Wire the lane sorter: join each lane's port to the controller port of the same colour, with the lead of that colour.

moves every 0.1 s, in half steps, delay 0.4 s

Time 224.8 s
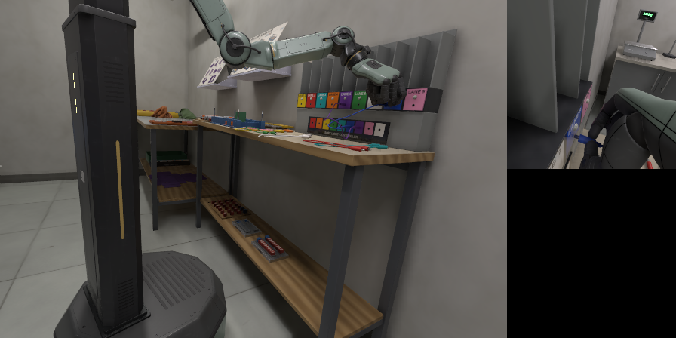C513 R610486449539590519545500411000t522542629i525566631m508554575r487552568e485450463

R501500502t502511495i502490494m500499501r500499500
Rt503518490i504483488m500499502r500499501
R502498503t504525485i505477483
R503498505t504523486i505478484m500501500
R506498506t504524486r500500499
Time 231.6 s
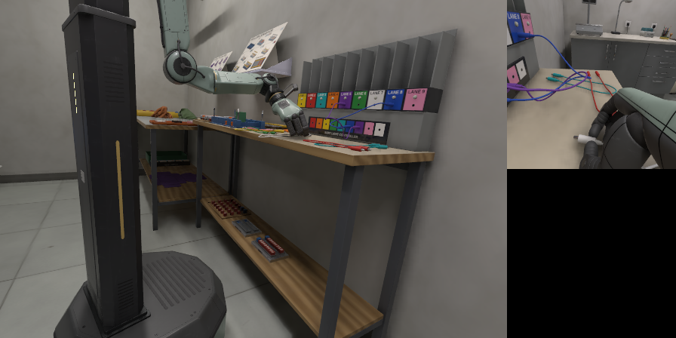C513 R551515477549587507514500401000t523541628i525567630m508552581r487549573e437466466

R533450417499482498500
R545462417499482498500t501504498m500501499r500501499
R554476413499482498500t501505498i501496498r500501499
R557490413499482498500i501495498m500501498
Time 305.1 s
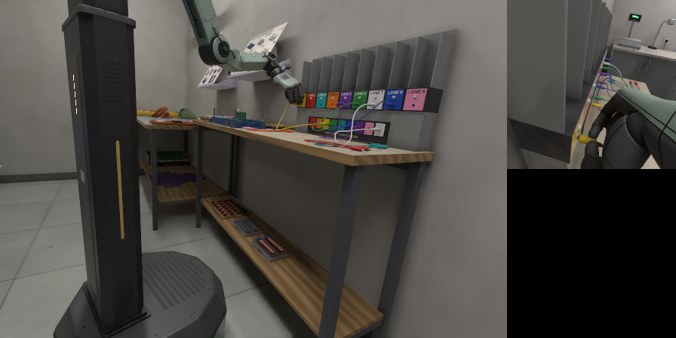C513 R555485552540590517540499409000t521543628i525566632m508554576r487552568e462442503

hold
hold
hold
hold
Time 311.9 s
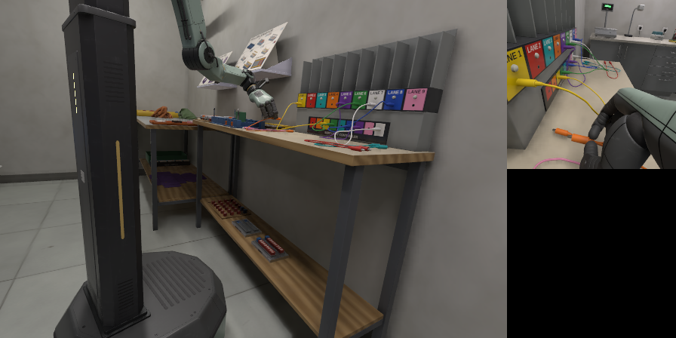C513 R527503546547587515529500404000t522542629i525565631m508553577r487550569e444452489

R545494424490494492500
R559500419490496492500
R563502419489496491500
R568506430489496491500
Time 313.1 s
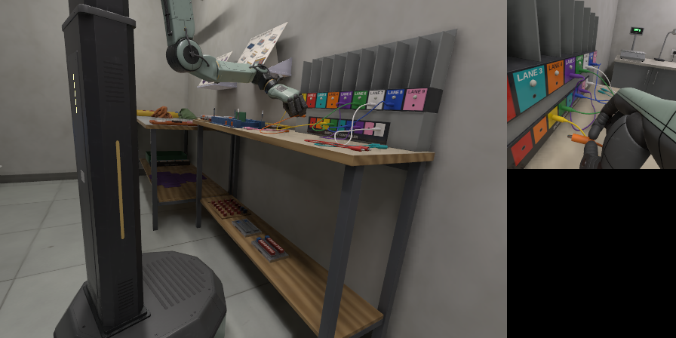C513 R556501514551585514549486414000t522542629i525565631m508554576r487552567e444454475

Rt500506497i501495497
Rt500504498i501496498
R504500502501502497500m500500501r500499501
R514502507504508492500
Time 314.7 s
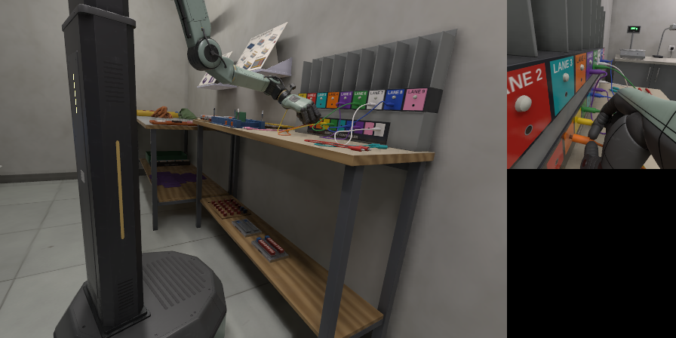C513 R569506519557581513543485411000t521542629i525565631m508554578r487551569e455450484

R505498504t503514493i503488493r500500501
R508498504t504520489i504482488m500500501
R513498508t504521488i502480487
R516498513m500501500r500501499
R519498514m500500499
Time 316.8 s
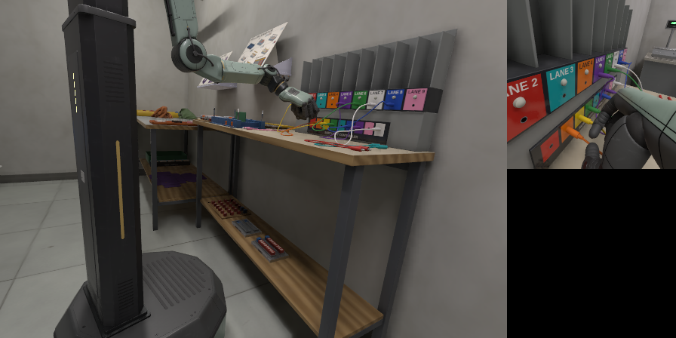C513 R561502520541585533572492431006t520538629i524573631m508553581r487550572e442455472

R476516533502466506500t500501500m500500502
R472524538502466503500t500501500
R469528543501466502500
R469528540500470500500
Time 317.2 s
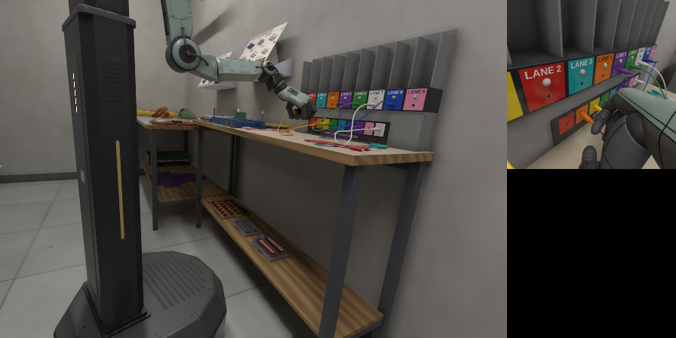C513 R556503527526587543587498451011t522535629i523577631m508552588r487549578e439455469

R474526532500474500500
R485518517
R495506503503496501500
hold
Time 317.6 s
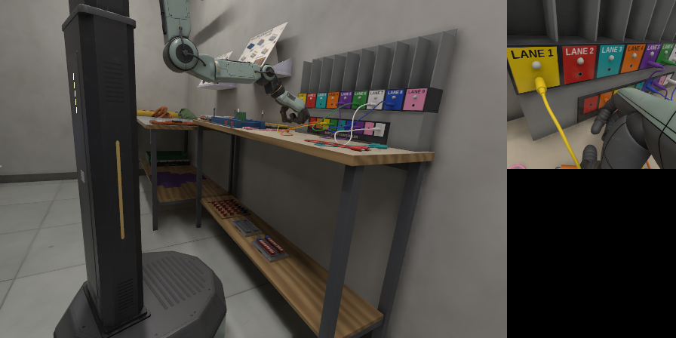C513 R549509536513587548597499475010t522536629i523577631m508552589r487548579e438456468

hold
R494510506500490500500
R491522511500480500500
R492528510500484500500
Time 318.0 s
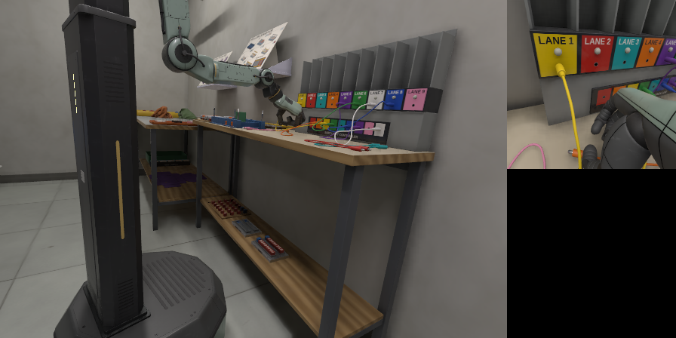C513 R547511538510587549598500481010t522536629i523577631m508552589r487548579e437456468

R497530507500490500500
R498526504
R498518501
R498510501
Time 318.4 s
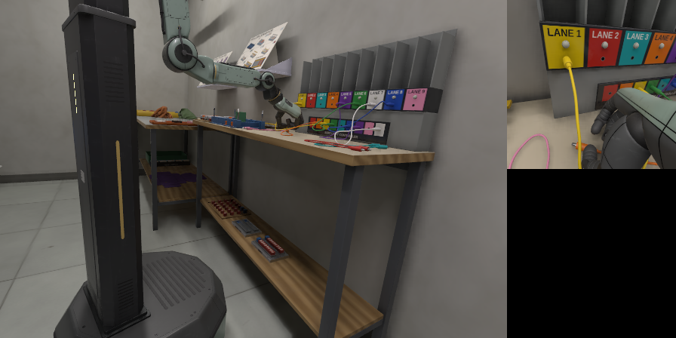C513 R545515540505587550600500491010t522536628i523577631m508552589r487548579e438456468

hold
hold
R498504501t500502501i501496500
R498502501t500504501i501495500
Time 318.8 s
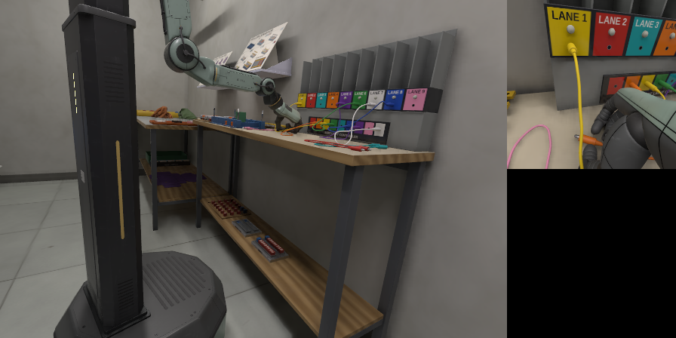C513 R545519540504586550600500493009t522536628i523577631m508552589r487548579e439456468

Ri501495500
R500502500i500495500
Ri500495500
Rt499502500i500495500
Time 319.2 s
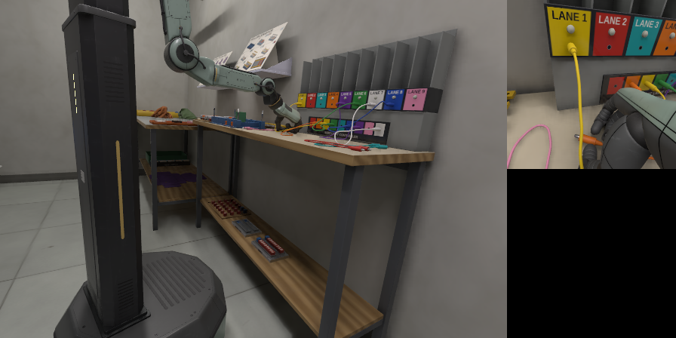C513 R545519540503587550600500493006t523538629i524574631m508552589r487548579e439456468

Rt499503500i501495500
Rt499499500i500499500
Rt500503499i501496498m500500499
Rt500507497i501493496m500500496r500500497
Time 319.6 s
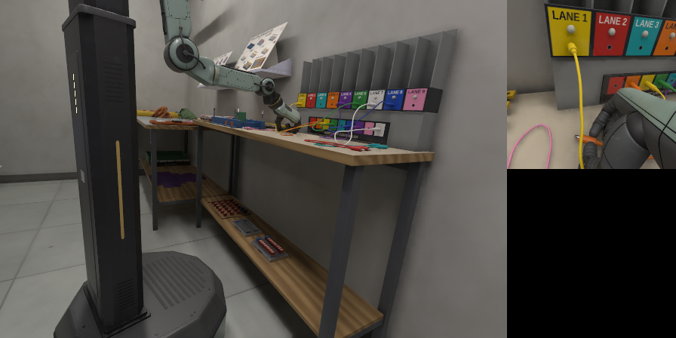C513 R544519540503587550600500493001t523540629i524568631m508552589r487548579e439456468

Rt500509496i501491495r500500496
R500498500m500500496
R503484498500502500500m500500496r500500497
R506466494500504500500t500507497i501493497m500500496r500500497
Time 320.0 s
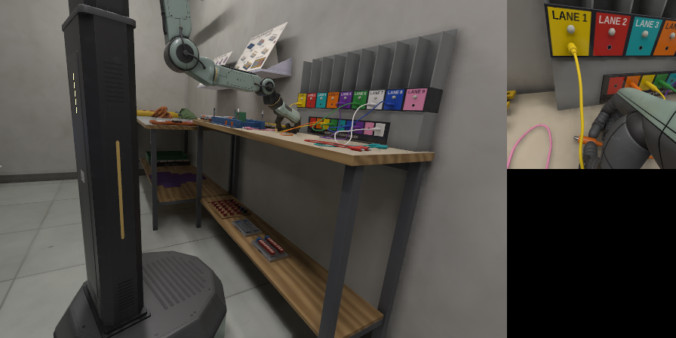C513 R545519540503587550600500493000t523541629i525566631m508553588r487548579e439456468

R515448483500514500500t500505498i501495498m500500496r500500497
R524436472500524500500t500504498i501496498m500500496r500501497
R522442468498530501500t500505498i501495498m500500496r500501497
R514456471498534501500m500501497r500501497
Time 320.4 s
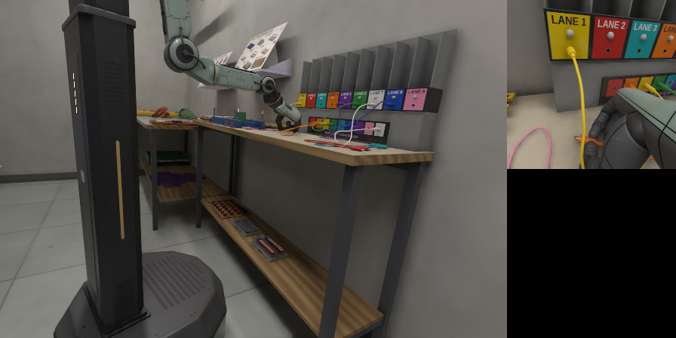C513 R545515540504587550600500492000t522542629i525566631m508553582r487548574e438456468

R513464472500534500500t501507497i501494497m500501498r500501498
R511464471500534500500t501508497i501493496r500501498
R510466469499536498500t501509496i501492495r500502498
R511468466499536498500t501509496i502491495m500500499
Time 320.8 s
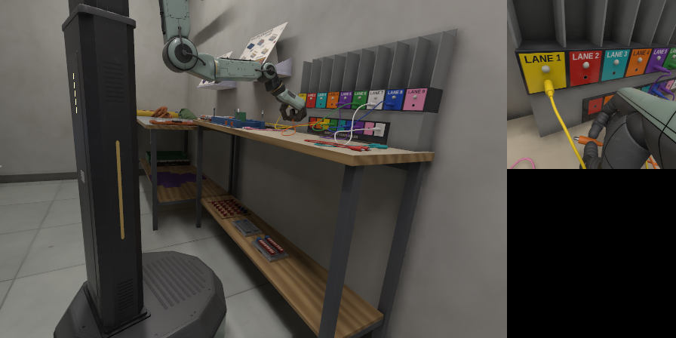C513 R550503533514587548595500470000t522541629i525566631m508553577r487549570e437456468

R513472462500534500500
R514474459500534500500
R514476457500536500500
R514476457499536498500
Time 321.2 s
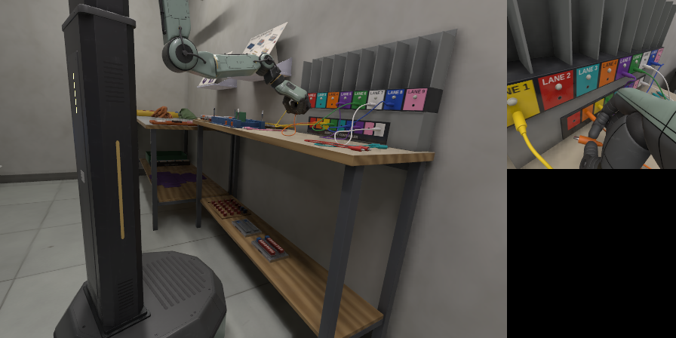C513 R553495526527586542584500446000t522542629i525566631m508554576r487551568e438456468

R515478458499536498500
R519482461500534500500
R528484459500526500500
R538488460500518500500
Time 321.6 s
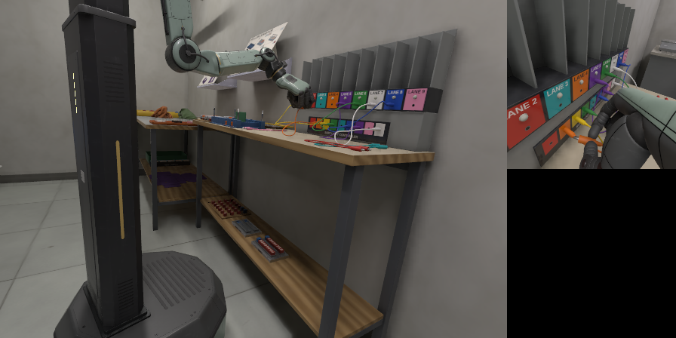C513 R556490516538586534566500425000t522542629i525566631m508554576r487551567e440455470

R541492465500510500500t501507497i501494497
R538496474t500505498i500496498
R523500487m500500501
Rr500500501
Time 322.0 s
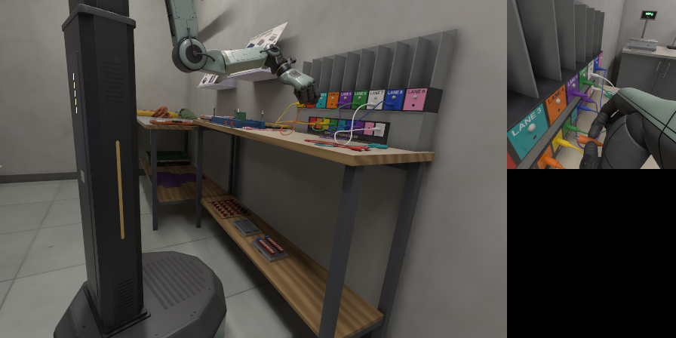C513 R563486506545586526550500413000t522542629i525566631m508554576r487551567e446454473

hold
Rt501505498m500500501
hold
R509500503498506504500
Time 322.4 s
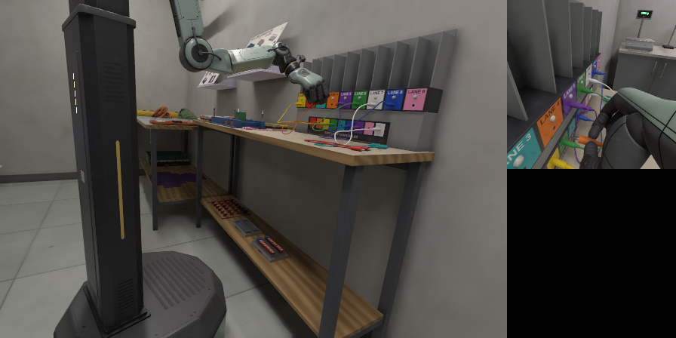C513 R568486503545586525549500413000t522542629i525566631m508554576r487552568e450454474

R517500508496512505500
R522500512494514506500
R522500512496512508500
R523498513499508506500
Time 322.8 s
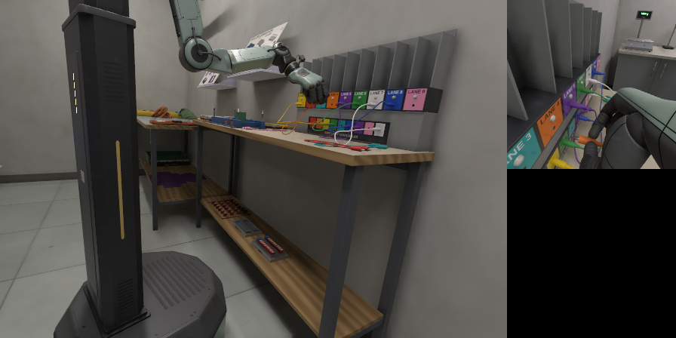C513 R569486503544586524547500412000t522541629i525566631m508554577r487552568e451453474

R523498513
R518498509r500499501
R512500507
R508500504
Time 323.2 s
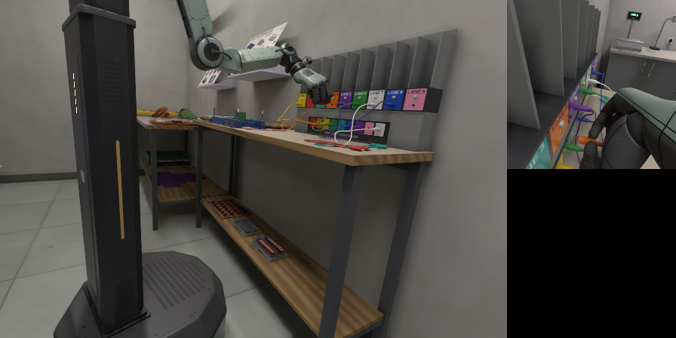C513 R573486505543589518540500408000t522541629i525566631m508554577r487552568e458451479

R508498504
hold
hold
hold
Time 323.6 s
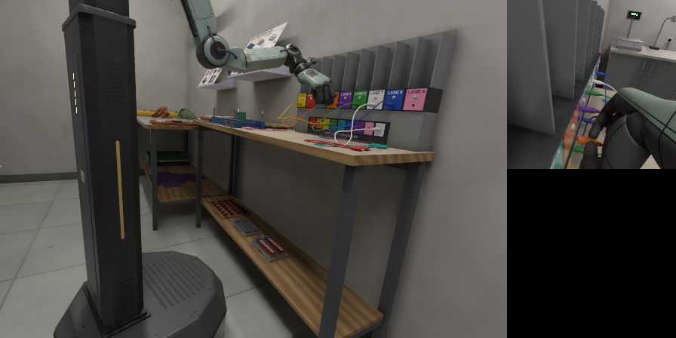C513 R577486507542589518539500408000t522541629i525566631m508554577r487551569e463449482

hold
hold
Rt501508497i502493496m500500501
R503498501t501512495i502489494
